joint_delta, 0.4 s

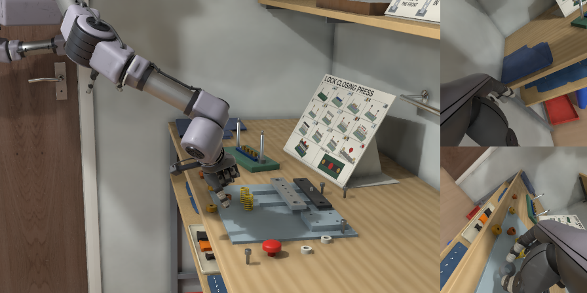R joints -17 64 59 130 -59 -130, 305 -637 75, 36 -9 -93, 43 90 8, 10, tips 15 29 124, 22 64 126, 5 45 63, -12 43 55, -28 40 51. L joints -34 33 137 11 -63 26, 320 341 175, 0 0 -100, -100 0 0, 96, tips 15 12 123, 26 -105 124, 5 -106 125, -16 -106 122, -40 -102 103. Torso joints 605. Base. Camera -349 -1848 589, 45 85 -27, 89 -46 1

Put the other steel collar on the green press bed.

R499500501500500500490t502511497i499489497m500500500r500499501l500500500 L499501500500501501500 B497452588
